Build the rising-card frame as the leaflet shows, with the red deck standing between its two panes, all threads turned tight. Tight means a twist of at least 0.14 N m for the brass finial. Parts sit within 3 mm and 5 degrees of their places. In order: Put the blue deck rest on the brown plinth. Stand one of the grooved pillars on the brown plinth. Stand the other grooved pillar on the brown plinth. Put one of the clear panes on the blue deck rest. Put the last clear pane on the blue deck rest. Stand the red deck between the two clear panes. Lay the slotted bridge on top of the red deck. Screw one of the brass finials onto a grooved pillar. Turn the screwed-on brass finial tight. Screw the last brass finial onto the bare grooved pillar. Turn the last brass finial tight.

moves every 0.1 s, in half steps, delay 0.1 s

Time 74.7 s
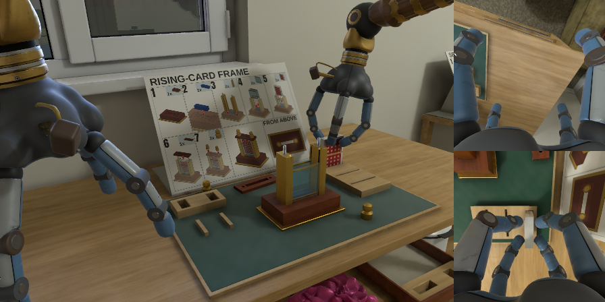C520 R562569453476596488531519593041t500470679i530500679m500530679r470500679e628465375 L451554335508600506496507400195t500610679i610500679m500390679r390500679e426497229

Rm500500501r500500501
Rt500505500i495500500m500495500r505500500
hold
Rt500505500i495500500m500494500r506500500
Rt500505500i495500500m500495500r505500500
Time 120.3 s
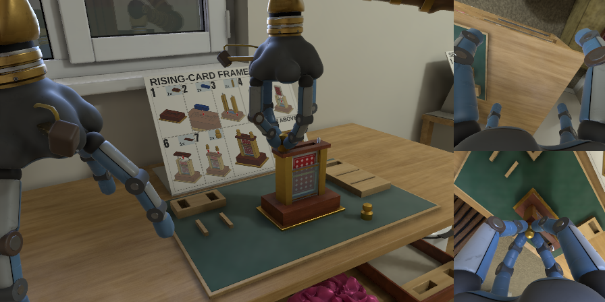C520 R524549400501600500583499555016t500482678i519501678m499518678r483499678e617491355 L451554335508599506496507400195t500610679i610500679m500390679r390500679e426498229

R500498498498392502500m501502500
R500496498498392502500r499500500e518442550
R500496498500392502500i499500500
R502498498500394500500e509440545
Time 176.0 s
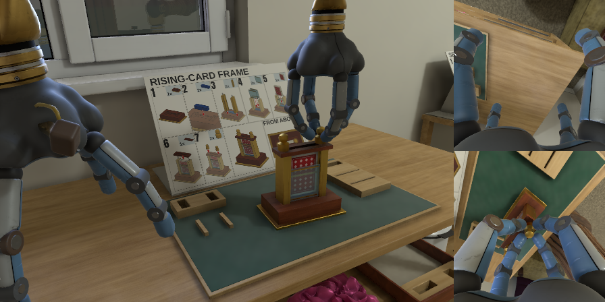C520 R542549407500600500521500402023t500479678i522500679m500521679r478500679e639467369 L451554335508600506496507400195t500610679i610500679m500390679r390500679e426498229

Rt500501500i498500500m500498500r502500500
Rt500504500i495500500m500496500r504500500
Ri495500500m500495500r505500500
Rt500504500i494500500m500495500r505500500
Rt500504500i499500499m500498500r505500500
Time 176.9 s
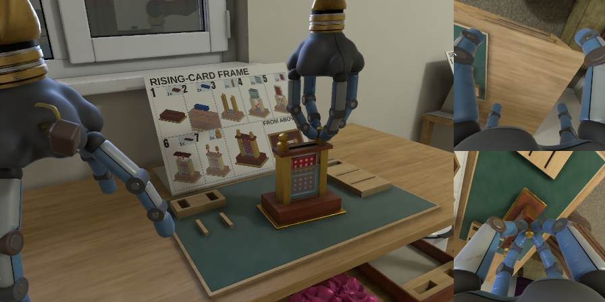C520 R542549407500600500521500402014t500483678i516500678m500516678r484500678e639467369 L451554335508600506496507400195t500610679i610500679m500390679r390500679e426498229

R498498498500540500500t500505497i492500496m500493496r507500496
R498498498500580500500m500492496r508500496
R500498496500600500500t500506497i490500495m499491495r509499495
R500498496500604500500t500507497i489501495m499490495r510499495
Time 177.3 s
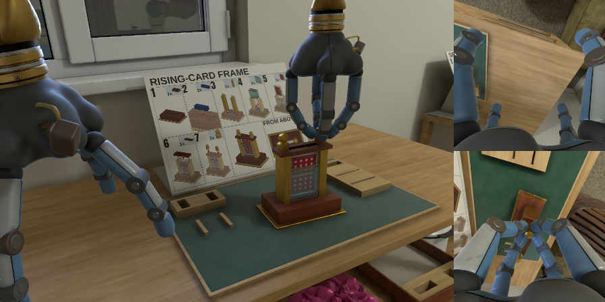C520 R542549407500600500480500402013t500483678i516500678m501516678r484501678e638472365 L451554335508600506496507400195t500610679i610500679m500390679r390500679e426498229

R498498496500604500500t500507496i488501493m499488494r512499494
R498498498500602498500
R498498498500602498500t500507496
R498498498500604498500i488501494r511499494
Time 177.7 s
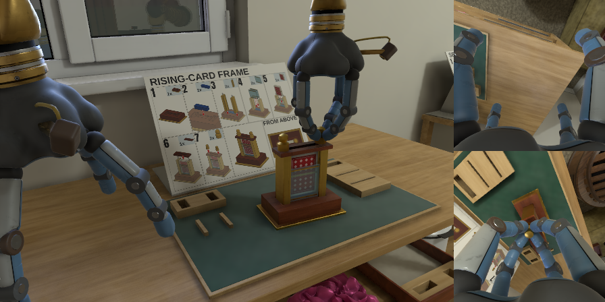C520 R542549407500600499417499445012t500484678i516500678m500515678r484500678e633485356 L451554335508600506496507400195t500610679i610500679m500390679r390500679e426498229

R500498498502604500500
R500498498502602500500e460544461
R500498496500602498500
R498498498500604498500
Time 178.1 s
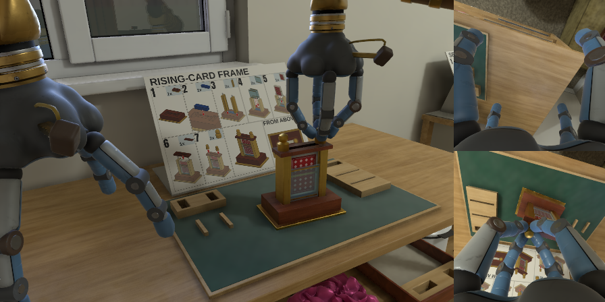C520 R542549407499600500402499521012t500484678i516500678m500515678r484500678e626496345 L451554335508600506496507400195t500610679i610500679m500390679r390500679e426498229

R498498498500604498500
R498498498500602498500e453528468
R500496498502602498500
R500496498502604498500e459522471
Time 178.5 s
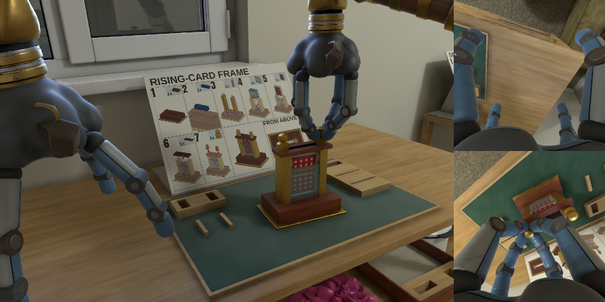C520 R542549407500600499446501584012t500484678i516500678m500515678r484500678e615504337 L451554335508600506496507400195t500610679i610500679m500390679r390500679e426498229

R500498496502604500500
R500498498500602500500
R500498498500602500500e467510486
R500498498500604498500
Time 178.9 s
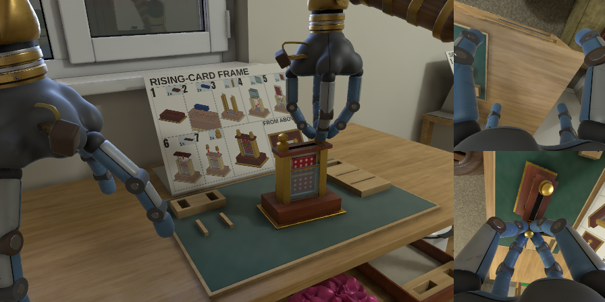C520 R542549407500600499523501597012t500484678i516500678m500515678r484500678e606509330 L451554335508600506496507400195t500610679i610500679m500390679r390500679e426498229

R500496498502604498500
R498498496502602500500t500508496i489502494m499490494r511498494e477506489
R500498498502600500500
R502498498500600500500
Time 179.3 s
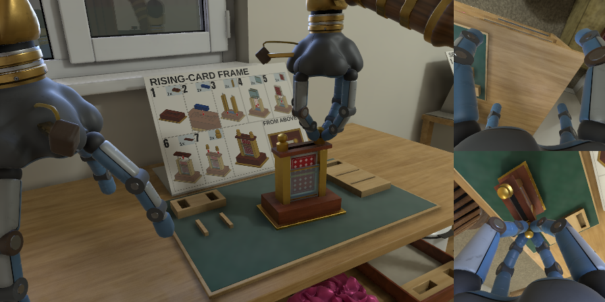C520 R542549407500600500585500552012t500484678i516500678m500515678r484500678e600511326 L451554335508600506496507400195t500610679i610500679m500390679r390500679e426498229

R500498498500598500500
R500498498500598500500
R500498498500598500500e488500497
R500496498502598500500
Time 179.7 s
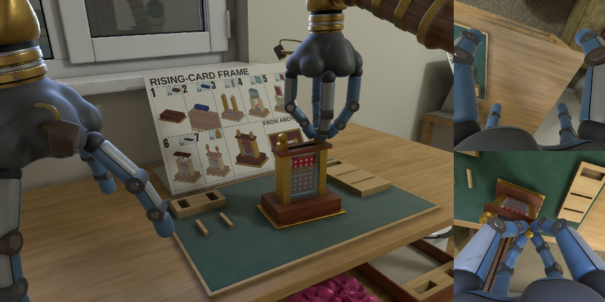C520 R542549407500600499598500479012t500484678i516500678m500515678r484500678e595512323 L451554335508600506496507400195t500610679i610500679m500390679r390500679e426498229

R500498498502572500500
R500498496500532500500
hold
Rt500507496i491501495m499491495r509497495
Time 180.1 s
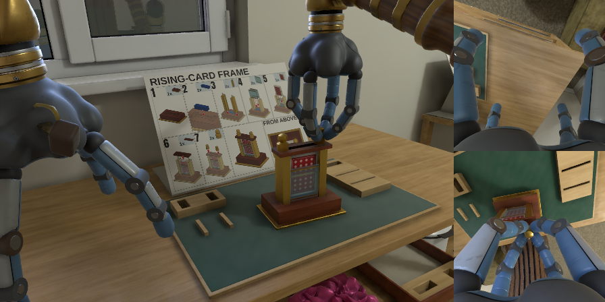C520 R542549407500600500580500441012t500484678i516500678m500515678r484500678e593512322 L451554335508599506496507400195t500610679i610500679m500390679r390500679e426498229

Rt500505497i493501496m499494497r507497496
R500496498500498500500t500502498i497501498m500497498r503499498
R500496498500494500500t500501500i500500501m501500500r500501500
R500498498500468500500t500499500i501500500m500501500r499500500
R502498498500432500500t500499500i501500500m500501500r499500500
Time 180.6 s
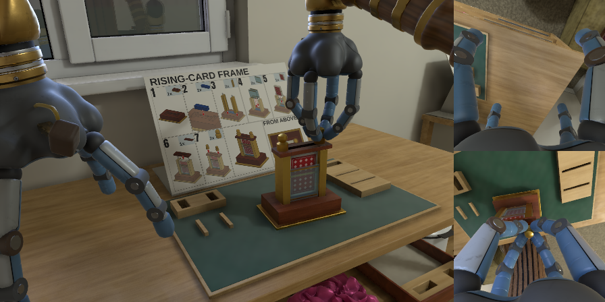C520 R542549407500600500584500445014t500483678i517500679m500517678r483500678e593512322 L451554335508599506496507400195t500610679i610500679m500390679r390500679e426498229

R502498498500408500500t500498499i502499499m500502499r498500499e518496514
R500498500500402502500t500498500i502499500r498500500
R502498500500402502500t500498500i502499500m500502500r498500500
R502498498500402500500t500499500e518494516
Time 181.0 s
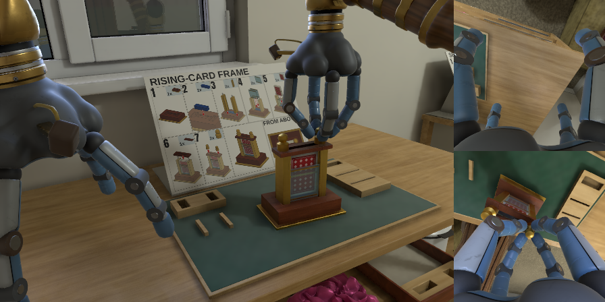C520 R542549407500600500599500511019t500480678i519500679m500519678r481500678e596512324 L451554335508599506496507400195t500610679i610500679m500390679r390500679e426498229

R500500498500402500500i501500500
R500500498500400500500
R502498498500398500500e528488521
R502498498500398500500i501500500m500501500r499500500
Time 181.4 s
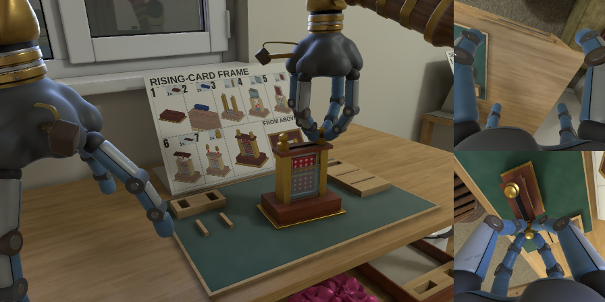C520 R542549407500600500564500577020t500480678i520500679m500520678r480500678e600511326 L451554335508599506496507400195t500610679i610500679m500390679r390500679e426498229

R502498498500398500500
R500498498498396500500t500499501i502500500e533484530
R500498498498396500500m500501501r499500501
R502498498500398500500e540478535
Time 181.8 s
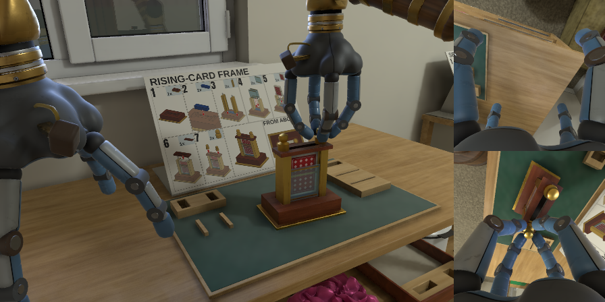C520 R542549407501600500490500600022t500479678i521500679m500521678r479500678e607508330 L451554335508599506496507400195t500610679i610500679m500390679r390500679e426498229

R502498498500398502500
R502498498498398500500
R500498498498398500500e545464547
R502498498500398500500
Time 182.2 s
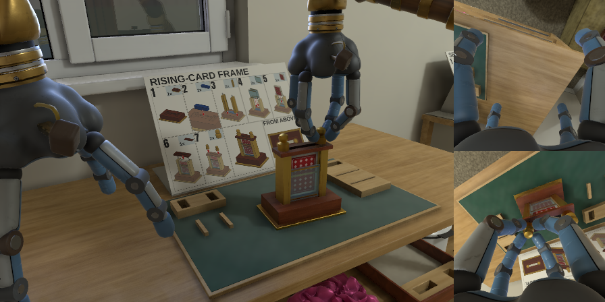C520 R542549407501600500423500563023t500479679i522500679m500521679r478500679e616504337 L451554335508599506496507400195t500610679i610500679m500390679r390500679e426498229

R502498500500398502500
R500498498498396502500
R500498498498396500500e540448553
R500498498500398500500
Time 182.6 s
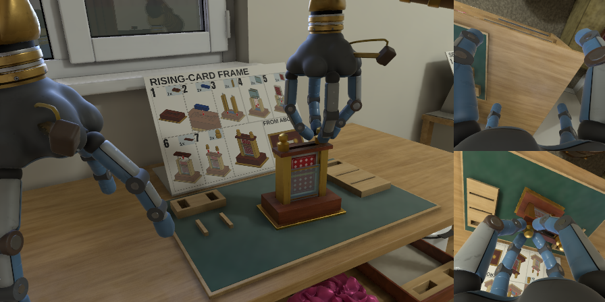C520 R542549407500600500401500489023t500479679i522500679m500521679r478500679e626495347 L451554335508599506496507400195t500610679i610500679m500390679r390500679e426498229

R502496498500398502500
R502496498498398502500
R500496498500398500500
R500498498500398502500
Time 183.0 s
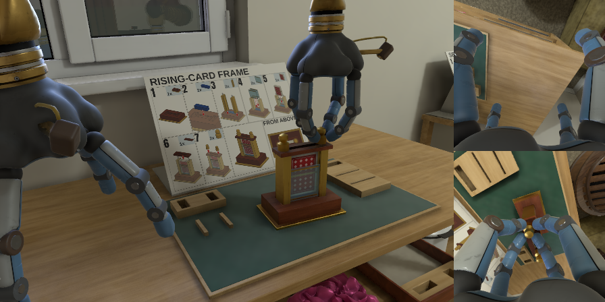C520 R542549407501600500438500422023t500479679i522500679m500521679r478500679e634483357 L451554335508600506496507400195t500610679i610500679m500390679r390500679e426498229

R500498498500398502500
R500496498500398500500
R500496498500414500500
R500496498498454502500
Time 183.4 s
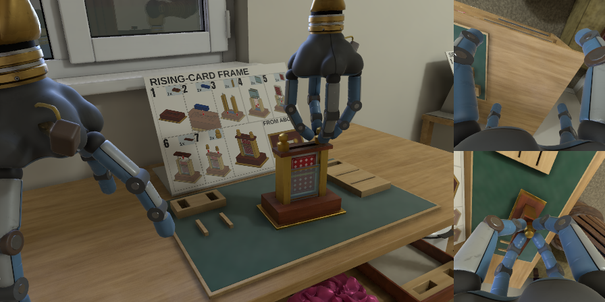C520 R542549407501600501510501400023t500479679i522500679m500521679r478500679e638471366 L451554335508600506496507400195t500610679i610500679m500390679r390500679e426498229

hold
R500498498500500500500
hold
Rt500504500i496500500m500495500r505500500
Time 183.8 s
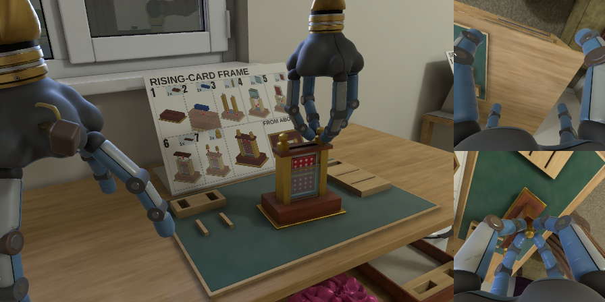C520 R542549407500600500522500402023t500479679i522500679m500521679r478500679e639468368 L451554335508600506496507400195t500610679i610500679m500390679r390500679e426498229

Rt500505500
Rt500505500i495500500m500494500r506500500
Rt500501500i495500500r506500500
Rt500502499i499500499m500497498r502500498
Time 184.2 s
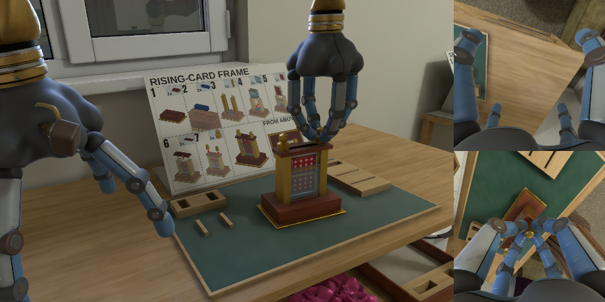C520 R542549407500600500522500402015t500483680i518500680m500518680r483500680e639468368 L451554335508600506496507400195t500610679i610500679m500390679r390500679e426498229

Rt500505497i494500496m500492495r507500495
R500500498500516500500t500507497i492501496m500491495r508500495
R500498498500556500500t500506497i493500496
R500498496500590500500t500506497i492500496m500491495r508499496
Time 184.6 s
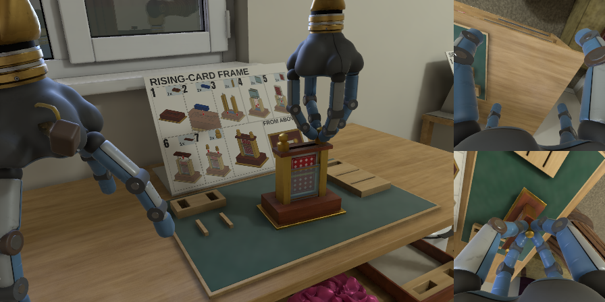C520 R542549407500600500511500401013t500484679i517500679m500516679r485500678e639468368 L451554335508600506496507400195t500610679i610500679m500390679r390500679e426498229

R500498496500602500500t500507496i491501495m500490494r509499495
R498498498502604500500i490501495m500488494r510499495
R498500498502604498500t500508496i489501494m499488494r511499494
R500498498500602498500t500509495i488501493m499487493r512499494
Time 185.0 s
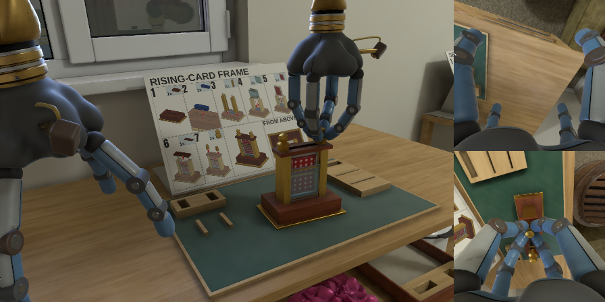C520 R542549407499600500438500421012t500484679i517499678m500516679r485500678e636480359 L451554335508600506496507400195t500610679i610500679m500390679r390500679e426498229

R500498498500602500500e466548464
R498498498500604500500
R498498496500604498500
R498498496500602498500
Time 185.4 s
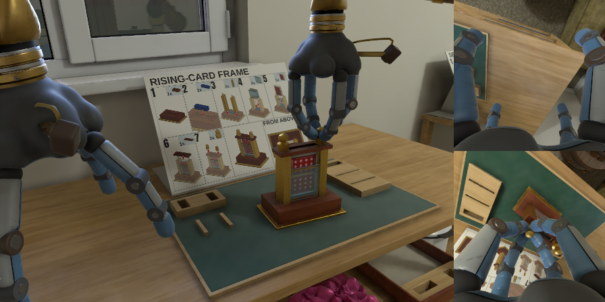C520 R542549407500600499400500499012t500484678i517499678m500516679r485500678e627495347 L451554335508600506496507400195t500610679i610500679m500390679r390500679e426498229

R498498498500602498500
R498498498500604500500e454534464
R498498498502604500500
R500498498502602498500
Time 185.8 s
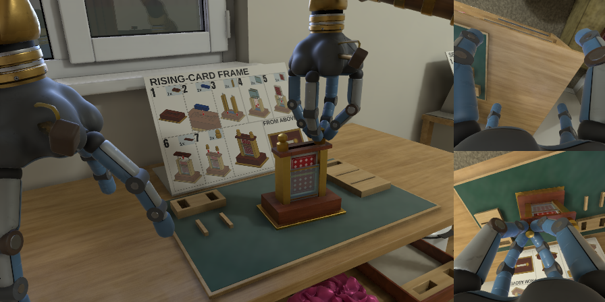C520 R542549407499600499422500563012t500484678i517499678m500516679r485500678e619501340 L451554335508600506496507400195t500610679i610500679m500390679r390500679e426498229

R498498498500602498500e455524473
R498498498500604500500
R498498498500604500500
R498498498502602500500e466512482
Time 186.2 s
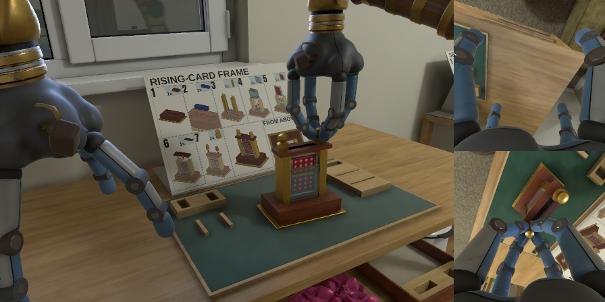C520 R542549407500600499491501600012t500484678i517499678m500516679r485500678e609508332 L451554335508600506496507400195t500610679i610500679m500390679r390500679e426498229

R500498498502602500500
R500498498500602500500
R500498498500602500500e473506489
R498498498502602500500
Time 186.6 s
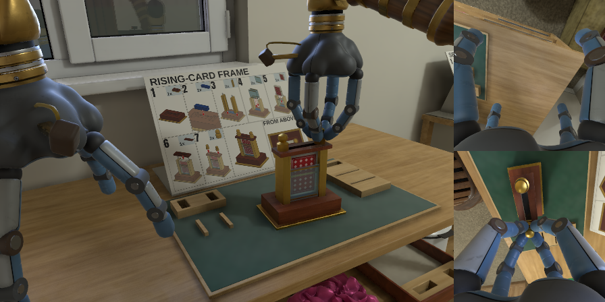C520 R542549407500600499564501577012t500484679i517499678m500516679r485500678e602510327 L451554335508600506496507400195t500610679i610500679m500390679r390500679e426498229

R498498498502602500500
R500498498500600500500e482502496
R500498498500598500500i488501493r511498494
R500498498502598500500
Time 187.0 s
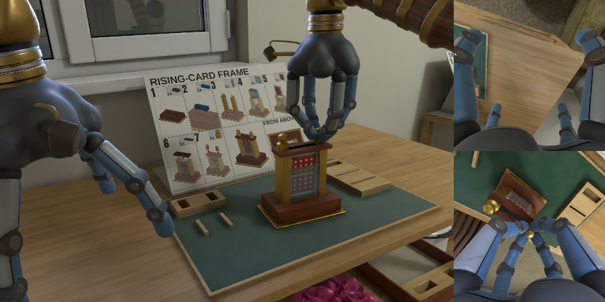C520 R542549407500600499599500510012t500484679i517499678m500516679r485500678e597512324 L451554335508600506496507400195t500610679i610500679m500390679r390500679e426498229

R500498498502598500500
R502498498500590500500e490500499
R502498498500556500500
hold
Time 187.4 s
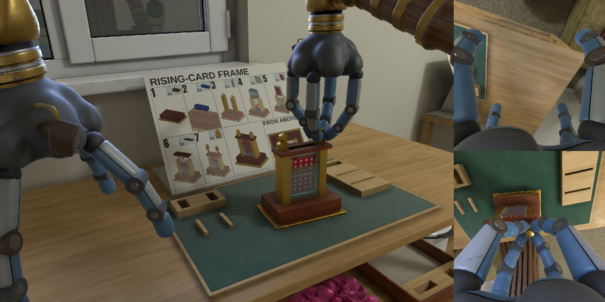C520 R542549407500600499583500445012t500484679i517499678m500515679r485500678e594512322 L451554335508599506496507400195t500610679i610500679m500390679r390500679e426498229

R500498498502502500500
hold
Rt500507496i491500495m500491495r508499495
R500498498500496500500t500502499i497500499m500497499r503500499
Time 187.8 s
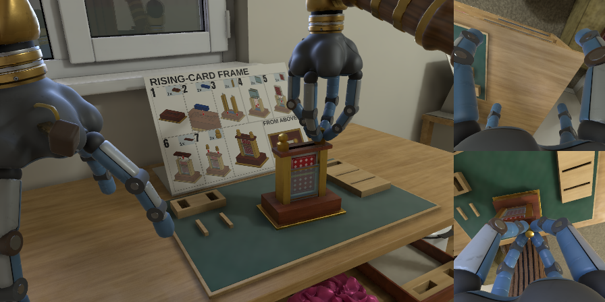C520 R542549407500600500581500442012t500484679i517499678m500516679r485500678e593512322 L451554335508599506496507400195t500610679i610500679m500390679r390500679e426498229

R500498498500488500500t500499500i501500500m500501500r499500500
R502498498500454500500t500499500i501500500m500501500r499500500
R502498500500420500500t500498500i502500500m500502500r498500500
R502498500500406500500t500498500i502500500m501502500r498500500e516496516
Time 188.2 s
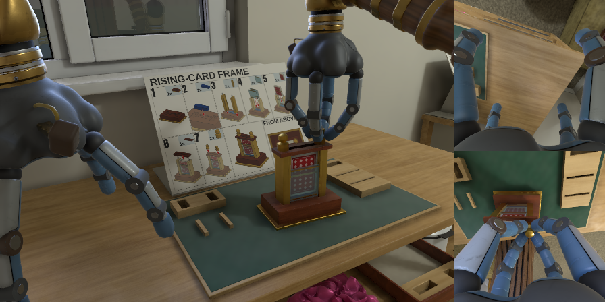C520 R542549407500600500593500464015t500482679i519500679m499517679r483500679e594512322 L451554335508599506496507400195t500610679i610500679m500390679r390500679e426498229

R500498498500402500500t500497500i503500500m501503500r497500500
R502498498500400500500m501503500
R500500498500398500500i500500499e522492517
R500500498500398500500m500501500r498500500
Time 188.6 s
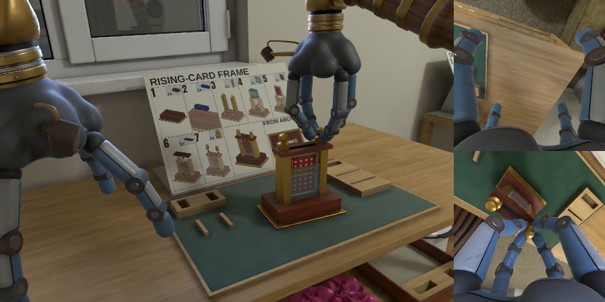C520 R542549407500600500593500538021t500479679i521500679m500520679r481500679e597512324 L451554335508599506496507400195t500610679i610500679m500390679r390500679e426498229

R502498498500398500500t500499500i500500501
R500498498500398502500i501500501r498500500e526490521
R502498498500398500500m500501500
R502498498498398500500
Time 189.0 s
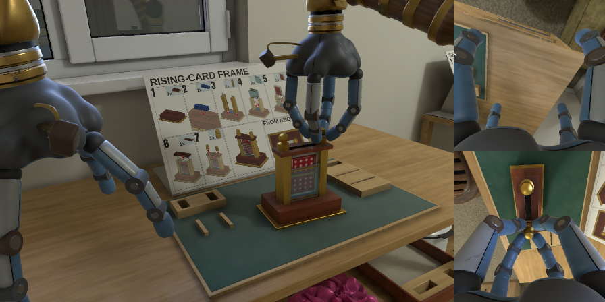C520 R542549407500600501539499592023t500479679i521500679m500521679r479500679e603510327 L451554335508599506496507400195t500610679i610500679m500390679r390500679e426498229

R500498498498398500500e535482532
R502498500500398500500
R502498498500398500500e540476535
R502498498498398500500
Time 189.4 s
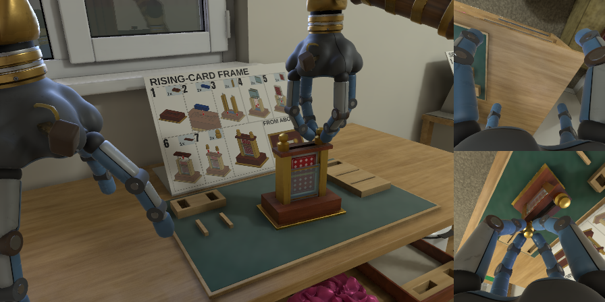C520 R542549407500600501453500588024t500478679i521500679m500522679r478500679e612506334 L451554335508599506496507400195t500610679i610500679m500390679r390500679e426498229

R502498498498398500500
R500498498498398502500e545466543
R500498498500398502500
R502498498500398500500
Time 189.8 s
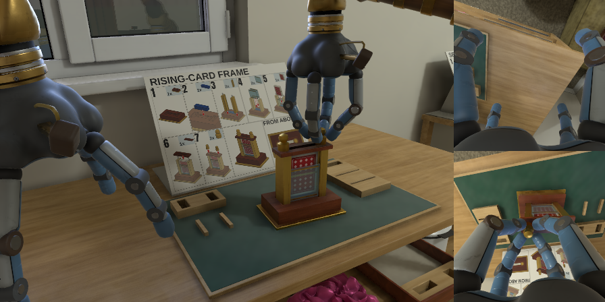C520 R542549407500600500408500538024t500478679i521500679m500522679r478500679e620501340 L451555335508599506496507400195t500610679i610500679m500390679r390500679e426498229

R500498498500398500500e540452551
R500498498498398502500
R502498498498400502500
R502496498500400502500
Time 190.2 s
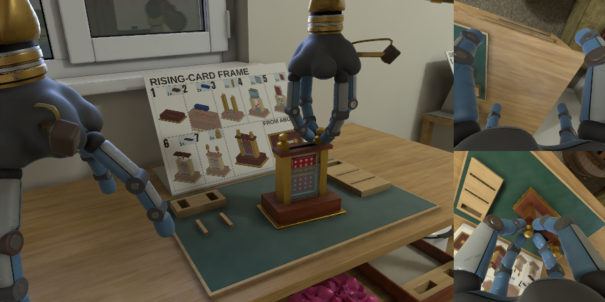C520 R542550407500600500412500453024t500478679i521500679m500522679r478500679e631489353 L451554335508599506496507400195t500610679i610500679m500390679r390500679e426498229

R500496498500398500500
R500498498500398500500
R500498498498398502500
R502496498498398502500
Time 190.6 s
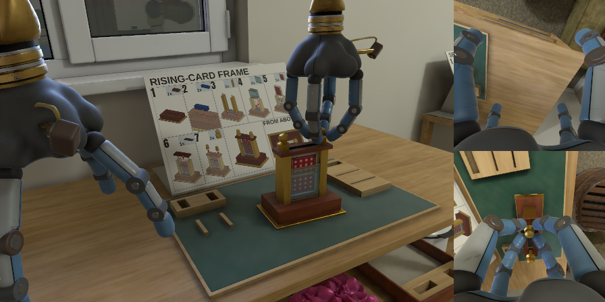C520 R542550407501600500462500408024t500478679i521500679m500522679r478500679e635480360 L451554335508600506496507400195t500610679i610500679m500390679r390500679e426498229

R500496498500398500500
R500498498500398500500
R500498496500400502500
R500496498500434502500
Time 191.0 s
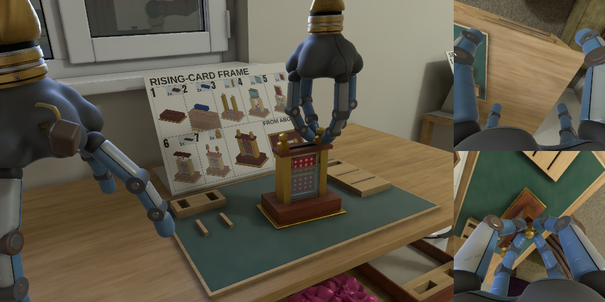C520 R542550407501600500538500408024t500478679i521500679m500522679r478500679e638467369 L451554335508600506496507400195t500610679i610500679m500390679r390500679e426498229

R500496498500474502500
hold
hold
Rt500502500i498500500m500498500r502500500
